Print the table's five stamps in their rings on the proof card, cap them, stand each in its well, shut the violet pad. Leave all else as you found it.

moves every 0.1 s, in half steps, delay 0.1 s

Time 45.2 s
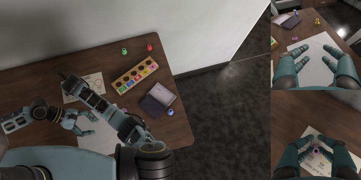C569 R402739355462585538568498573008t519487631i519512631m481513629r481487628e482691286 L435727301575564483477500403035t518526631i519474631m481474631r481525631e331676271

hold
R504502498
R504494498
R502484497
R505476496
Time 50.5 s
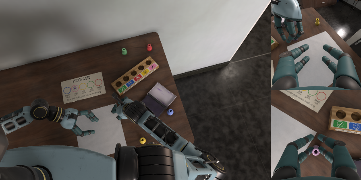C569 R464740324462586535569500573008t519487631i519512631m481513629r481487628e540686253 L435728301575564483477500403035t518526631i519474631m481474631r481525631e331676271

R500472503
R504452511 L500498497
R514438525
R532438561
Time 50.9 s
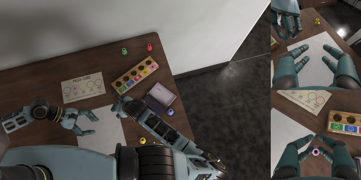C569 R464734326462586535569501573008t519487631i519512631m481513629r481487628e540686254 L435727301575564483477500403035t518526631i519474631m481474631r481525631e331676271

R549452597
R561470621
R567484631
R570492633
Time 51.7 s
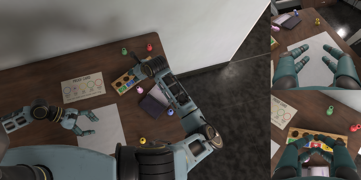C569 R484726366462586534568501573008t519487631i519512631m481506626r481494626e539683276 L435727301575564483477500403035t518526631i519474631m481474631r481525631e330676271

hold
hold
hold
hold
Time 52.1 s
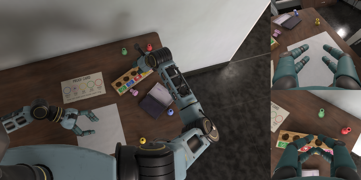C569 R487726372462586535569501573008t519487631i519512631m481506626r481494626e537682281 L435727301575564483477500403035t518526631i519474631m481474631r481525631e330676271

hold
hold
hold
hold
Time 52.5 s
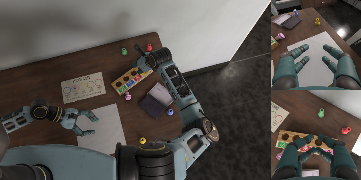C569 R487726372462586535569501573008t519487631i519512631m481506626r481494626e537682281 L435727301575564483477500403035t518526631i519474631m481474631r481525631e330676271

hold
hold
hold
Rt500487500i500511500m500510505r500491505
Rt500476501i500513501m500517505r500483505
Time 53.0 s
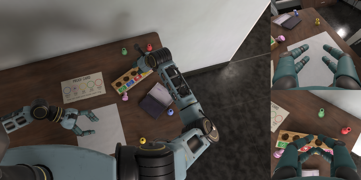C569 R487726372462586535569501573008t519487631i519512631m481506626r481494626e537682281 L435727301575564483477500403035t518526631i519474631m481474631r481525631e330676271

Rt500464502i500520503r500483504
Rt500471501i500520502m500514502r500485502
Rt500479500i500520501m500510501r500490501
Rt500483498i500520499m500507500
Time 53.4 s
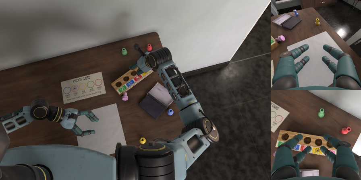C569 R487726372462586535569501573061t519453633i519531634m481521631r481478631e537682281 L435727301575564483477500403035t518526631i519474631m481474631r481525631e330676271

Rt500486498i500517499
Ri500513499
Ri500510499
Ri500508499
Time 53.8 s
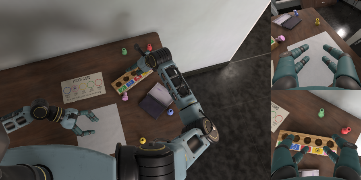C569 R487726372462586535569501573100t519435631i519551633m481528631r481472631e537682281 L435727301575564483477500403035t518526631i519474631m481474631r481525631e330676271

Ri500507499
Ri500506499
Ri500506499
Ri500506499
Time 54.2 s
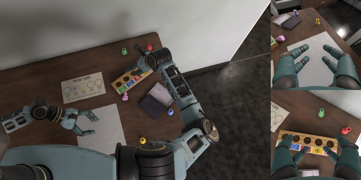C569 R487726372462586535569501573109t519434631i519560632m481528631r481472631e537682281 L435727301575564483477500403035t518526631i519474631m481474631r481525631e330676271

R492498487495508496500
R478502469487520490500
R462506444476536485500i500501500
R448510423467550478500
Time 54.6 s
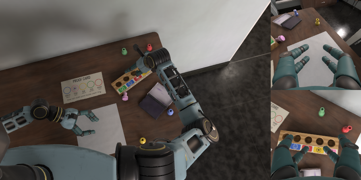C569 R486726370465587534572501570111t519434631i519566631m481528631r481472631e537682281 L435727301575564483477500403035t518526631i519474631m481474631r481525631e330676271

R440512410461560476500
R435512406456564475500
R439512409456562479500
R444510418459556482500
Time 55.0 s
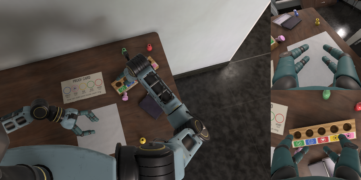C569 R477729356487597522590503543111t519434631i519566631m481528631r481472631e529687282 L435727301575564483477500403035t518526631i519474631m481474631r481525631e330676271

R455508434467546488500
R467506450474534491500
R481502468484522495500
R492500484
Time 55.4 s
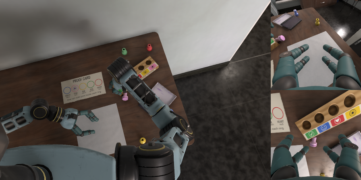C569 R469731343499600504599501514111t519434631i519566631m481528631r481472631e518691284 L435727301575564483477500403035t518526631i519474631m481474631r481525631e330676271

R498500493
hold
hold
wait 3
R501526498500502500500
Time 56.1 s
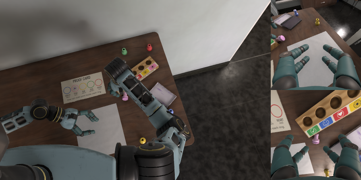C569 R468731341500600500600500509111t519434631i519566631m481528631r481472631e516691284 L435727301575564483477500403035t518526631i519474631m481474631r481525631e330676271

R500550497500506500500
R501560496
R501552496500504500500
R501534498
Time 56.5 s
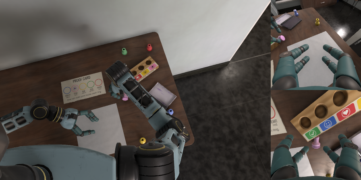C569 R468739341500600500600500507111t519434631i519566631m481528631r481472631e516692283 L435727301575564483477500403035t518526631i519474631m481474631r481525631e330676271

R501518498
R501508498
hold
hold
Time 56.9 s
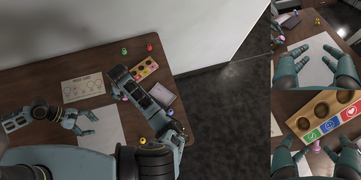C569 R468742341500600500600500506111t519434631i519566631m481528631r481472631e515693282 L435727301575564483477500403035t518526631i519474631m481474631r481525631e330676271

hold
Rm500491500r500508500
Rm500486499r500515498
Rm500481495r500519495
Rm500482494r500518494
